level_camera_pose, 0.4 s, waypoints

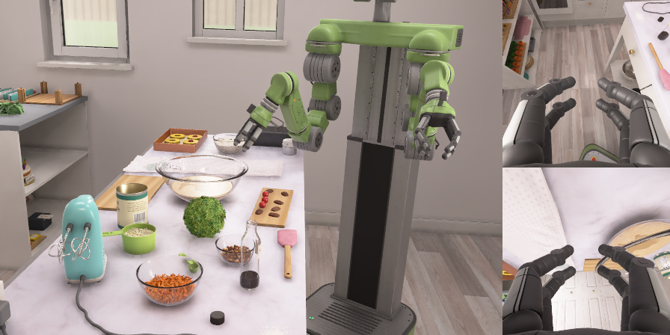R -19 470 1749, -56 83 -6, 1 -7 -100, 34, tips 18 -25 147, 18 25 146, -18 25 146, -18 -25 147. L 507 363 1344, -14 71 -69, -98 0 20, 31, tips 18 24 147, 18 -23 147, -18 -24 147, -18 23 147. Base. Camera 1519, 1 30 95, 100 -3 0
R495617687444583494501493400034t500500500i500500500m500500500r500500500 L627591586486571431402500520031t500500500i500500500m500500500r500500500 B500500500

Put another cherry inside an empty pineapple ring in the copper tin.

R517626652451586484529499404034m500499500r500501500 Lm500499500
